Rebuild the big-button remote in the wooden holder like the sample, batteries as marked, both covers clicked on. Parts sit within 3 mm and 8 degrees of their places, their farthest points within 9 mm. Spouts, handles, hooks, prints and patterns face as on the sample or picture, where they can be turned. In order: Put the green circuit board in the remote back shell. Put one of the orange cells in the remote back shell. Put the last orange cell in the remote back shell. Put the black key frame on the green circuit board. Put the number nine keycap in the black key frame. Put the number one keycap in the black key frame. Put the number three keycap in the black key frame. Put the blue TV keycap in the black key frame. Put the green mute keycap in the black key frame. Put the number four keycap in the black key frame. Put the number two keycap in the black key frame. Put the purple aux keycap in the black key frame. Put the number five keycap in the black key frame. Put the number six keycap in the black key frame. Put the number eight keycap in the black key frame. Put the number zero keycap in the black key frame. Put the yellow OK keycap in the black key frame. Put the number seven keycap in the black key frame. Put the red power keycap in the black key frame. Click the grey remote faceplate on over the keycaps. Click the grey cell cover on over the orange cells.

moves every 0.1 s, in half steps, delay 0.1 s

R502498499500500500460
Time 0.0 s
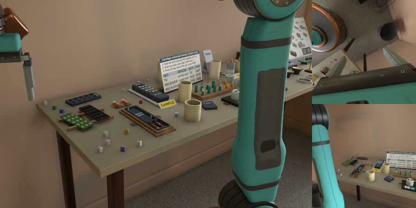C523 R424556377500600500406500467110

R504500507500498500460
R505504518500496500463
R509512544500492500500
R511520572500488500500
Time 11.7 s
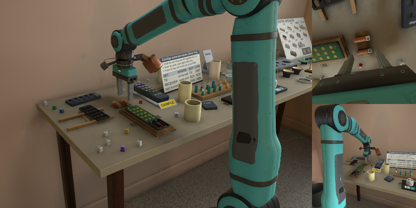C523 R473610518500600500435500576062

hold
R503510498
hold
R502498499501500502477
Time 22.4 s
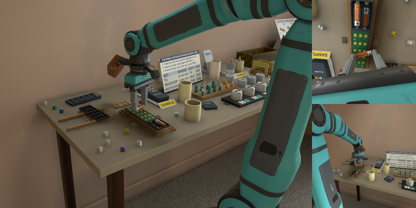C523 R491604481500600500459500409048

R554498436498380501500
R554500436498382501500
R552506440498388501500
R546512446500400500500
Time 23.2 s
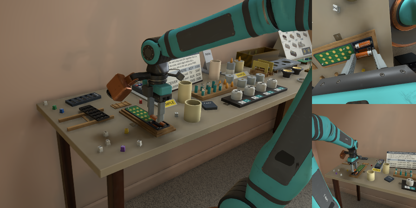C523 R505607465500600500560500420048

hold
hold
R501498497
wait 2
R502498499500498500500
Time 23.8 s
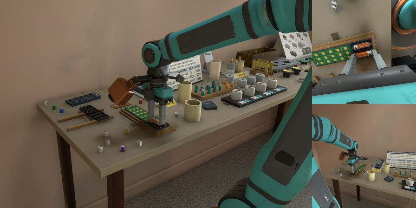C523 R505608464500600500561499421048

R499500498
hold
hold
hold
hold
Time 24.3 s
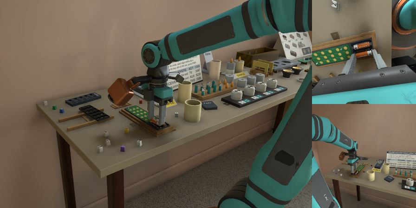C523 R505608464500600500562499422048

hold
R500502500501502502500
R500504500
R500506500
R499506498
R499506498
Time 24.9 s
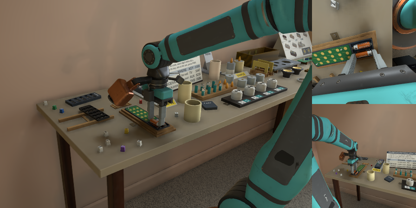C523 R505609464500600500561500421048

R501508497
R502512499
R502518499
R502520499
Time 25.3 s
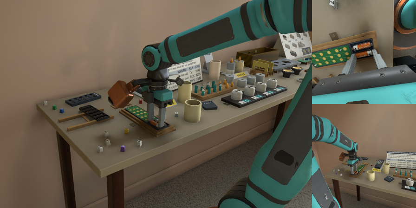C523 R505611464500600500561500421048

R501524497
R502526499
R502528499
R502530499
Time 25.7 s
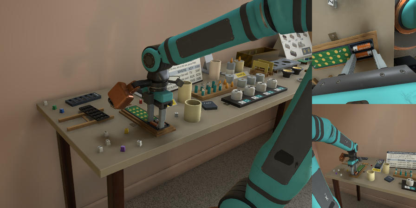C523 R505612464499600500561500421049

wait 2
R502518499
R502506499
R502502499
R502498499500500500510
R502498499500500500505
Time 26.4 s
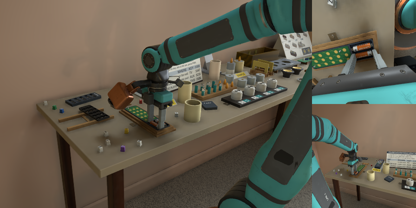C523 R505612464500600500561500421050

hold
hold
hold
hold
hold
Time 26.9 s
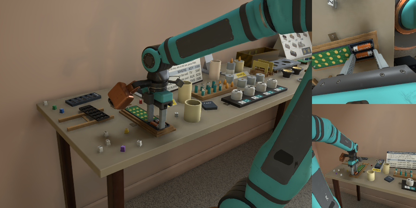C523 R505612464500600500561500421054

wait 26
R499484498
R494470502499504498500
R472456511499520498500
R443450522499542498500
R410460534500564500500
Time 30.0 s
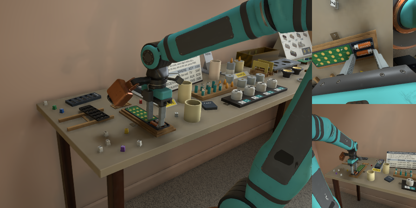C523 R504609465500600500559499420054

R388472541500580500513
R376486547503588501500
R372494549503592501500
R371496550503592501500
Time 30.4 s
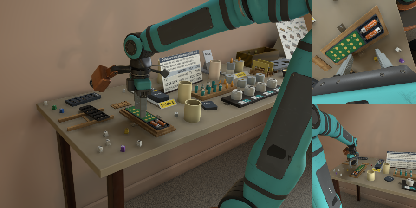C523 R486603472501600499518499402067

R372498549501592502500
R371498550501592502500
R372500549501592502500
R380504547501588502500
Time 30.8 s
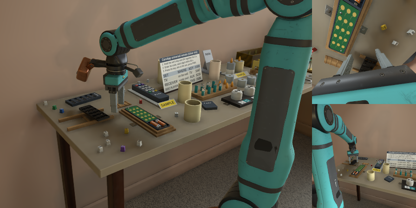C523 R468603479501600500474500403067

R391510542501580502500
R418516532501560502500
R446518520501540502500
R473514510
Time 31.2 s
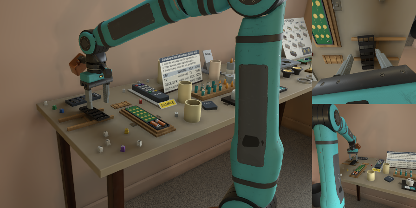C523 R448605487500600500432500427067

R491506504501510502500
hold
hold
R502498499
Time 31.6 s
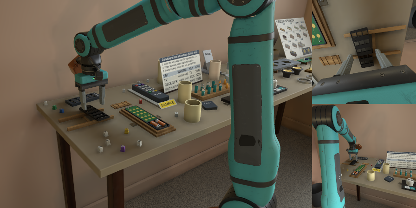C523 R446607488500600500427500431067

hold
R502506499
R502520499
R502532499
R502536499
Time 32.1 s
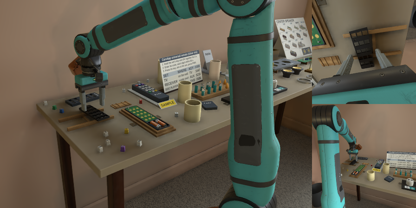C523 R446609488500600500427500431067

R502528499500498500500
hold
R502504499
R502498499500500500500
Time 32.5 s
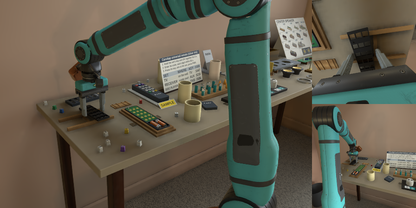C523 R446613488500600500428500431067

R502498499500500500479
hold
hold
hold
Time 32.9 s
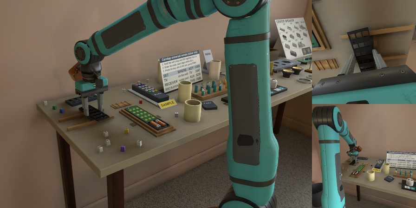C523 R446613488500600500428500431050

hold
R502496499500500500495
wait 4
R503496501
hold
hold
R504484500
R509470499501502502500
R537456498
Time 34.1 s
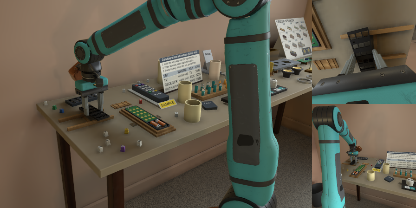C523 R446612488500600500428500431050

R570452498500504500500
R609460496500506500500
R634472497500508500500
R650486496499510498500
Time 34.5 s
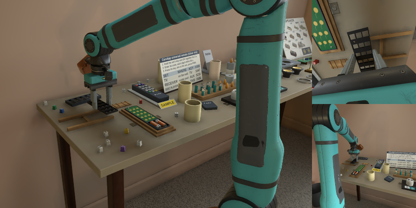C523 R460606488499600500426499433050

R654494496499510498500
R648502497501508497500
R634508497501508497500
R600516497
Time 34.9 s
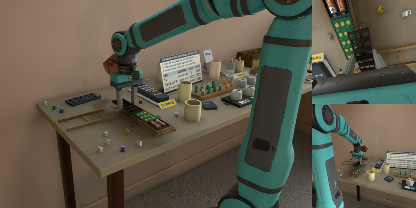C523 R480605487500600499423499437050

R564522496
R532518498
hold
hold
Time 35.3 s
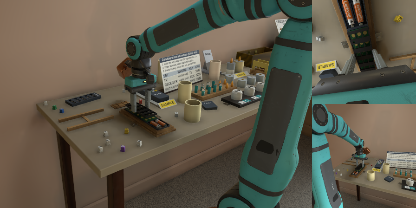C523 R491609487501600499422500438050

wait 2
R502498499501502502500
R502500499
R502504499
R502506499
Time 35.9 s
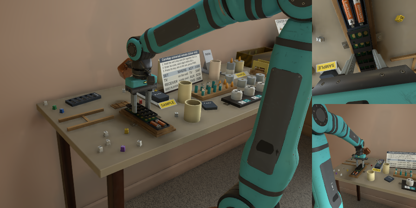C523 R491609487500600500421500439050

R502508499
R502508499
R501508497
hold
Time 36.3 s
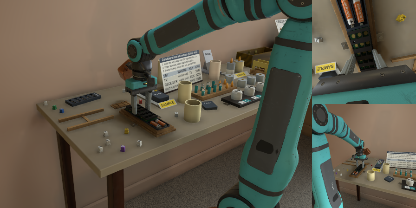C523 R491610487500600500421500439050

R502496499
hold
hold
R502496499
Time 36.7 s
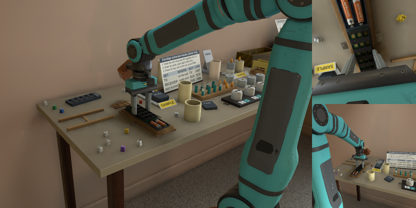C523 R491610487500600500421500438050

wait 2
R501494497
R502492499
hold
R502494499
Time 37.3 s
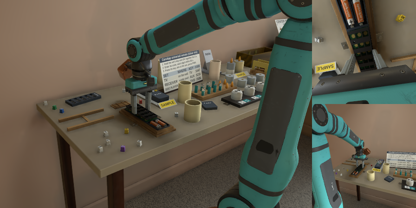C523 R491610487500600500421500439050

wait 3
R499500498
R499502498
R499506498
R501506497
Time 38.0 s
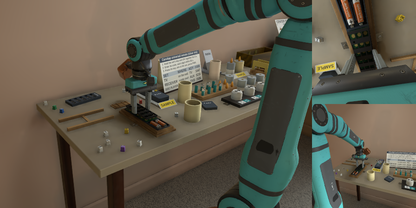C523 R491610487500600500421500439050

R502506499
R502504499
hold
R502502499500500500512
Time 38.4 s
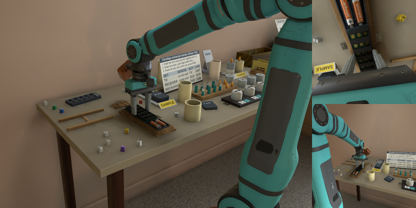C523 R491611487500600500421500439050

hold
hold
hold
hold
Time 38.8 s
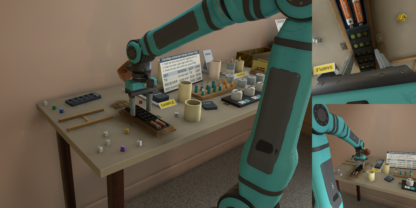C523 R491612487500600500421500439062

hold
R502482499500498500500
R502468506500494500500
R498450534504480500500
R495444570506462498461
R490454609509442496500
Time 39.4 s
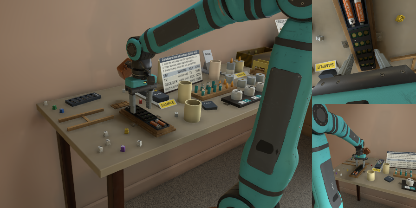C523 R491608488500600500423500436062

R487470635511428495500
R486484647512420492500
R486492652513418491500
R487496653512416490500
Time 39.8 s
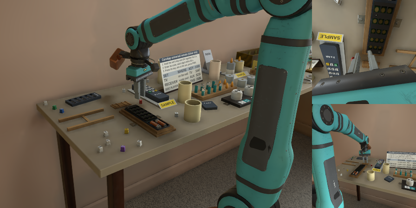C523 R489602507501600506450506414023

R486498655512416490500
R486498655513416487500
R486498655512416485500
R486498652512416482500
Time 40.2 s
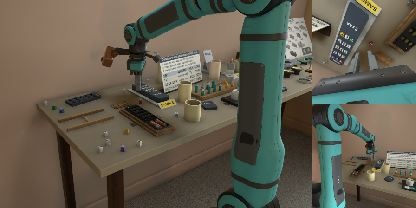C523 R486602535503599514500514401023

R486498652512418482500
R486498652511418481500
R486502652511420481500
R488514644510424479500
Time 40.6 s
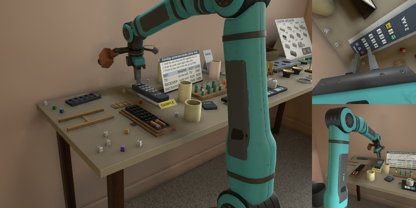C523 R484602556504598521540517410023

R488526629509432480500
R493536595507450486500
R496536557505470490500
R499526524504486495500
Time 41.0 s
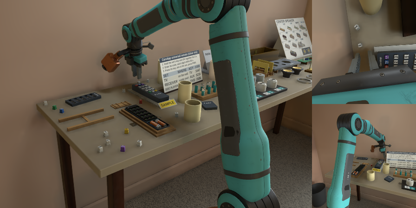C523 R482606578506596527573515433023

hold
hold
hold
hold
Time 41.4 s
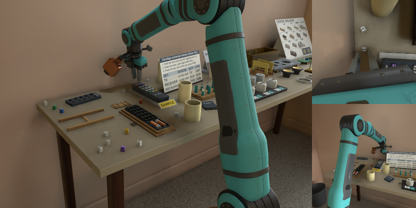C523 R481609581506596529577514438023

R505500504498506508500
R508504509495514515500
R511512514492520522500
R513518516494522523500
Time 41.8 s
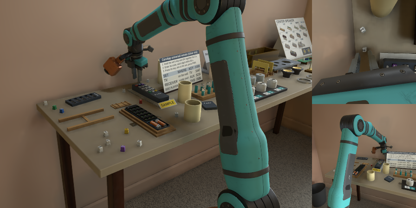C523 R482610582503596527574516435023

R509522511495518518500
R508520505
R503514501
hold
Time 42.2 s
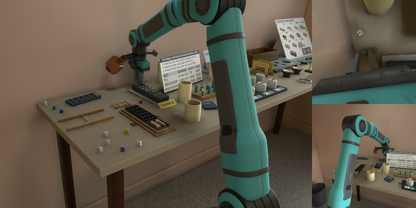C523 R483614583497597524566521427023

hold
R502498499500500500485
hold
hold
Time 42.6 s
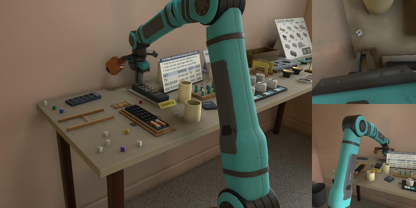C523 R483614583497597525566521427010

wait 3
R502484499
R502466496501502502500
R505434482498512504500
R508410461495528508500
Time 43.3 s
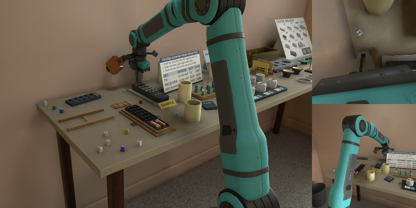C523 R483613583497597524565521427010

R515414428492554513500
R520434399486576516500
R525460377483594518500
R527480366481600519500
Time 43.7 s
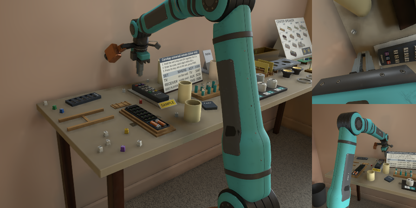C523 R485600575496598522546521413010

R528492363482604516500
R529496360481604515500
R527498361482606512500
R528498363482606512500
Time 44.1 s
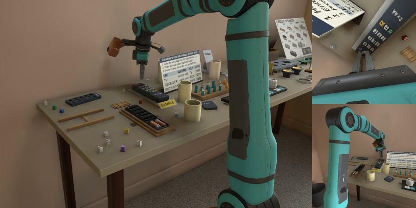C523 R490598551497599513483512402010

R526498364482608509500
R524498368481610507500
R522498372481612503500
R521498377479616501500
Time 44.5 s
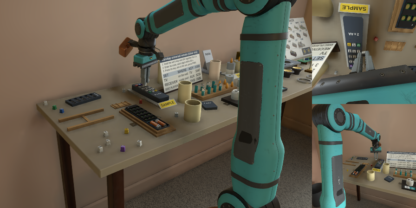C523 R493598529497600505430501428010

R518498381480618499500
R516496385481618496500
R514496389481620493500
R513498391479620490500
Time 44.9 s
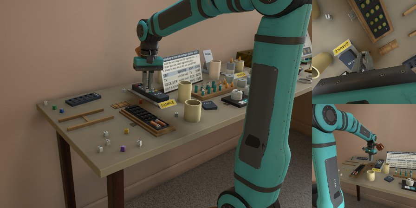C523 R496598513497600497403496477010

R513500394480620487500
R513504394479618485500
R511518400480612484500
R511532410483598485500
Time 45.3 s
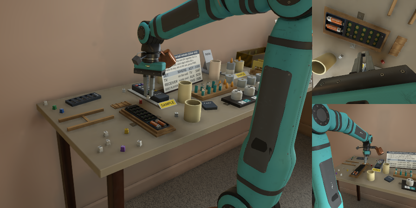C523 R498599496498599488409503542010

R508544435487570487500
R505544463492542491500
R504530483
R501516494
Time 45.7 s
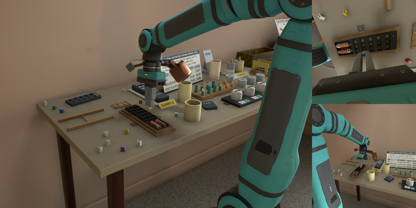C523 R499604484498598481437513577010

hold
hold
hold
hold
R499500498
